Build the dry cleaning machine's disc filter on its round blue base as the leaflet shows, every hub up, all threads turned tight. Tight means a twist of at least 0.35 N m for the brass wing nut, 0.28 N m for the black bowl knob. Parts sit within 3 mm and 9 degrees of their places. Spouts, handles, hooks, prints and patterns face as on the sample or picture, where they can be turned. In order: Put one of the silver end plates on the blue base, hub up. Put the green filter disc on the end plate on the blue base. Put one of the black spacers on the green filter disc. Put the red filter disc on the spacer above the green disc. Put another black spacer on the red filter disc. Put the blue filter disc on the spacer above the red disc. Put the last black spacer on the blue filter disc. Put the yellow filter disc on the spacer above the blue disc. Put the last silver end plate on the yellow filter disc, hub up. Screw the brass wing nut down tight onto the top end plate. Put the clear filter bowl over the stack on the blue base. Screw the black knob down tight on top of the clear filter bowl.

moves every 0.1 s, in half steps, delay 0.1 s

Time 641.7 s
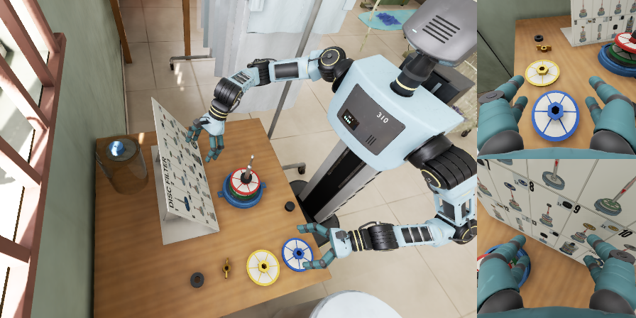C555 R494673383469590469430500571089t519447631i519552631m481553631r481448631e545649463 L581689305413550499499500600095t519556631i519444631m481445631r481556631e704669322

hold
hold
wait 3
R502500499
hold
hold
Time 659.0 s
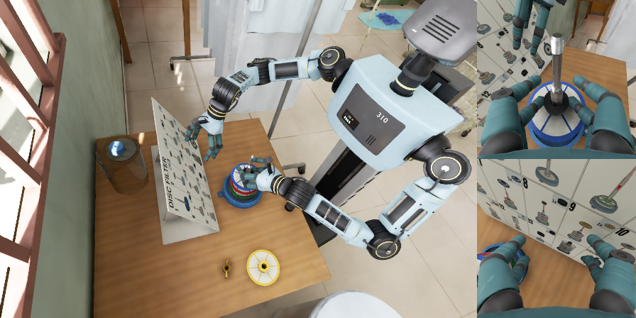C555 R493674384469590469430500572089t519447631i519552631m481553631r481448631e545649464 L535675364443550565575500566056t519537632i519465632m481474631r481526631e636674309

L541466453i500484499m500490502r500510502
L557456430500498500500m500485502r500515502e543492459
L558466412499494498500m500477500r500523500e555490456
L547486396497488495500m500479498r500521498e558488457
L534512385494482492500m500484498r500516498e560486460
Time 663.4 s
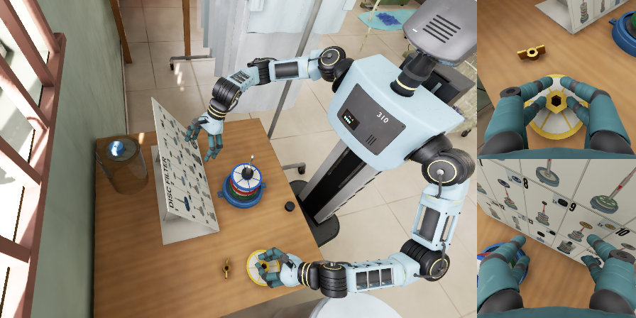C555 R493674383469590469430500572089t519447631i519552631m481553631r481448631e545649464 L550703295432567530540500592003t519510628i519491627m481478631r481522631e663669295

L498442514500502500500t500511505i500487506m500505501r500495501e492494492
L493420535500504500500r500494501e484492490
L490408557500508500500m500507500r500493500e474490489
L485402577500512500500t500504501m500508499r500492499
L482400586500514500500m500509498r500491498
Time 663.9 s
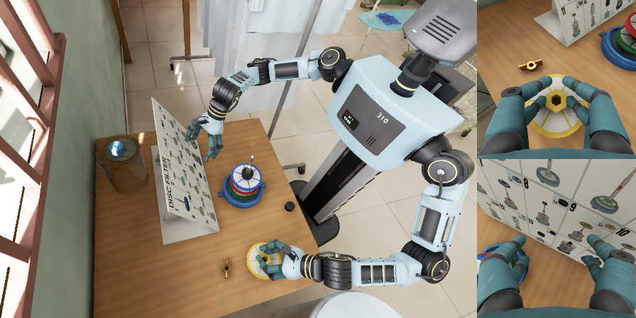C555 R493674383469590469430500572089t519447631i519552631m481553631r481448631e545649464 L549691299433567531542500591016t519517631i519485630m481477633r481523633e661668293

L481400590500514500500m500510497r500490497
L483400591502514500500m500511497r500489497
L483400591502514500500m500512496r500488497
L483400591502514500500m500513496r500487496e421484509
L483400593500514500500m500514496e414480513
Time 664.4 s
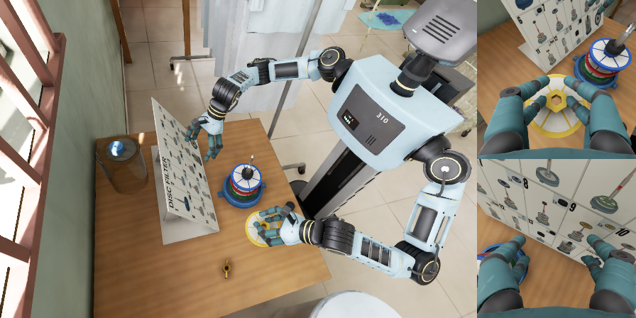C555 R493674383469590469430500572089t519447631i519552631m481553631r481448631e545649464 L544670318436567537550500586019t519518631i519482631m481477633r481523633e649665291

L483400593500514500500m500514495r500486495e409474516
L483400593500514500500m500515495r500485495e407466517
L482404594502514500500m500516495r500484495e407462524
L481412598501516502500m500516494r500483494e410458531
L479434606501516502500m500517494e415464540
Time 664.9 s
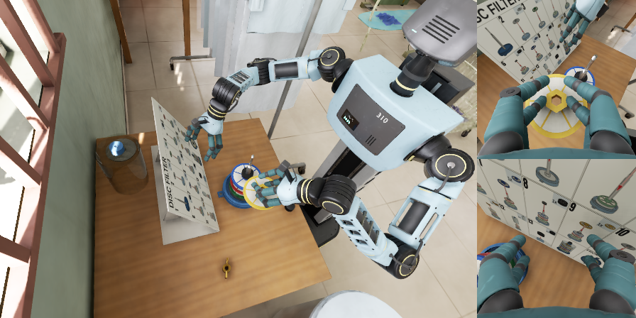C555 R493674384469590469430500572089t519447631i519552631m481553631r481448631e545649464 L540649338440567543559500581019t519518631i519482631m481478632r481523632e630659294

L477464616500514502500m500518494r500482494e427476550
L478490610500512500500m500519493r500481493
L483504593500510500500
L490506562m500520493r500480493
L498506531501504502500m500521492r500479492
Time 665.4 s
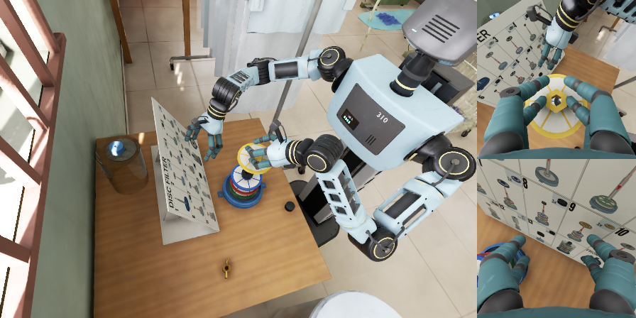C555 R493674384469590469430500572089t519447631i519552631m481553631r481448631e545649464 L534641361445568549567500575019t519518631i519482631m481478632r481522632e615653304

L501502511m500522492
Lm500522491r500478491
Lm500523491r500477491
Lm500524491
Lm500524490r500476490
Lm500525490r500475490
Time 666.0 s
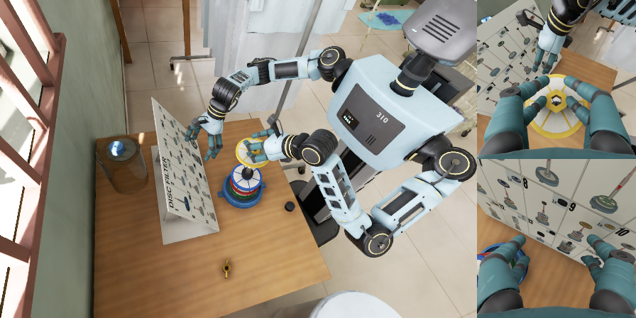C555 R493674384469590469430500572089t519447631i519552631m481553631r481448631e545649464 L534642365445567550568500573019t519518631i519482631m481478632r481522632e614654305

L505498497m500526490
L505498495m500526489r500474489
Lm500527489
Lm500528488r500473488
Lr500472488
Lm500529488
Lm500530487r500471487
L502502499
L504522499m500531486r500470487
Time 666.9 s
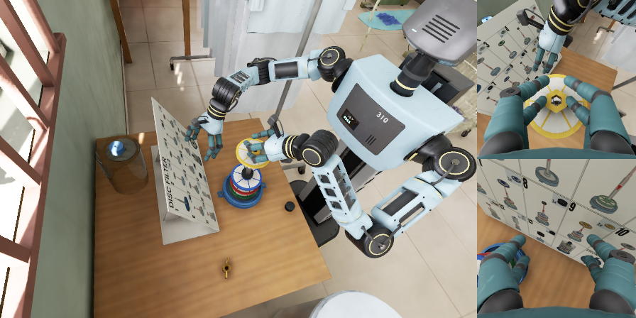C555 R493674384469590469430500572089t519447631i519552631m481553631r481448631e545649464 L534642365445567550568500573019t519518631i519482631m481478632r481522632e614654305

L504544499r500469486
L504572499m500532485
L504588499500500500500m500533485r500468485e538546504
L504588499m500533484
L504576499m500534484r500467484
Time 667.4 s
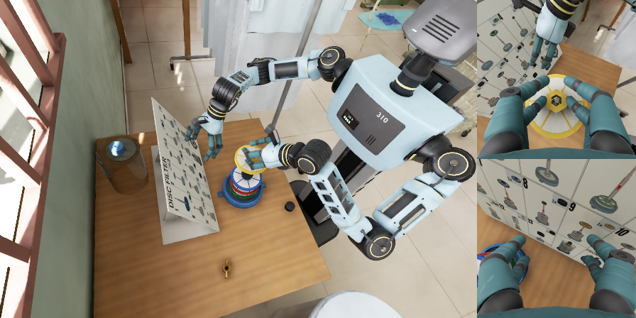C555 R493674384469590469430500572089t519447631i519552631m481553631r481448631e545649464 L534653365445567550568500573019t519518631i519482631m481478632r481522632e619659305

L504564499m500534483
L504556499m500535483r500466484
L504546499r500466483
L502538499m500536482r500465483
L502524499r500465482
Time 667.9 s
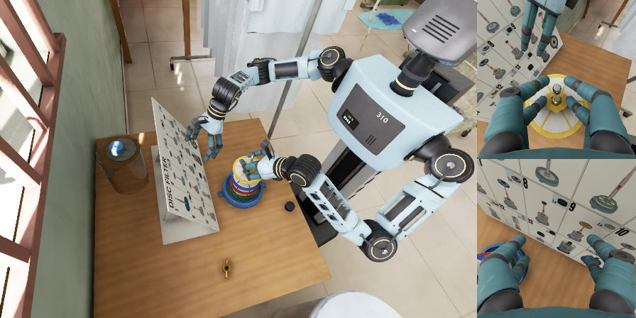C555 R493674384469590469430500572089t519447631i519552631m481553631r481448631e545649464 L534667365445567551568500573019t519518631i519482631m481478632r481522632e625665305

Lm500537481r500464482
Lr500464481
Lm500538480r500463481
hold
Lm500539479r500462480
R500488498500496500500t500497500i500504500m500503500r500496500 Lt500512500i500487500m500528484r500473485
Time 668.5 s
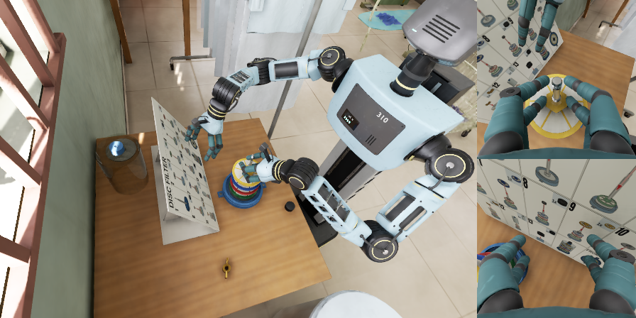C555 R493674384469590469430500572089t519447631i519552631m481553631r481448631e545649464 L534670365445567550568500573019t519518631i519482631m481478632r481522632e626666305

R499472496498490501500 L502500499t500524500i500475500m500516491r500485491
R496450493497480503500i500503500r500497500 L510490492t500533500i500466500m500502498r500499498
R493426488495468505500 L524472479m500496500r500504500
R493410486494462507500 L541452459m500491501r500510501e519492474
R494400482492458506500 L559434439500496500500m500486501r500514501e528488462
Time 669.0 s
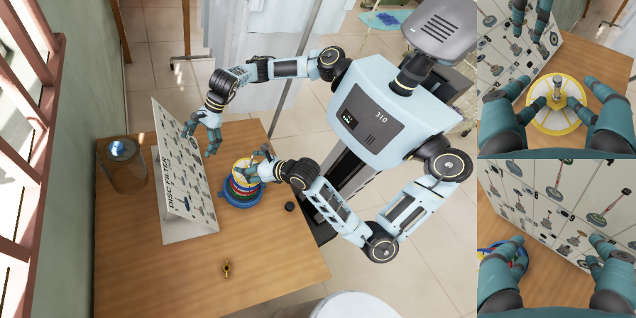C555 R492665382472589463421501562095t519444631i519556631m481556631r481444631e544647464 L536668363445567550568500573083t519550632i519451632m481476631r481525630e627666304

R492400483490458506500 L559436422499490498500m500477501r500522501e534484455
R487402484490458506500 L549450403495478495500m500478500r500521500e539482452
R487404484491458504500 L536468390494468492500m500483500r500517500
R489406485491458504500 L528482381494460490500m500490499
R491414485491462504500 L523490378494456490500
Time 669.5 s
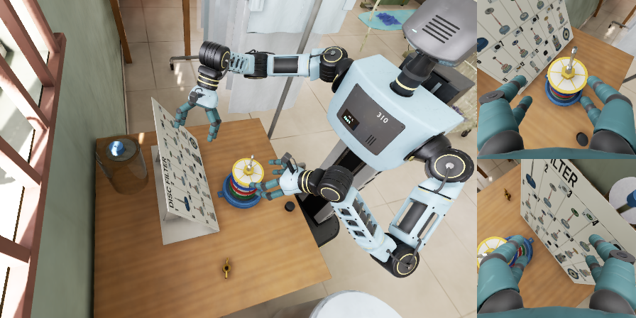C555 R490644379483585451406501534095t519444631i519556631m481556631r481444631e539639458 L546658344441569541557500582090t519553631i519447631m481451632r481550632e635663295

R494430490493470502500 L521494377494454490500
R498452493495480503500 L518496389494458490500e534484473
L515496411496466491500m500499500e523488483
L509496440498476493500
hold
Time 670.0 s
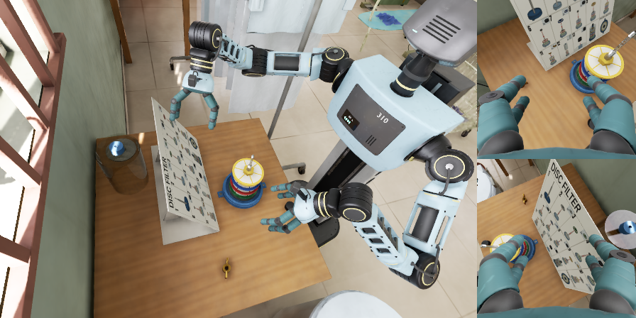C555 R488633376491583445401500517095t519444631i519556631m481556631r481444631e536631453 L550657320437574521531500595090t519553631i519447631m481447631r481552632e644659288

hold
hold
hold
R502498500
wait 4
B502499500
B509498499
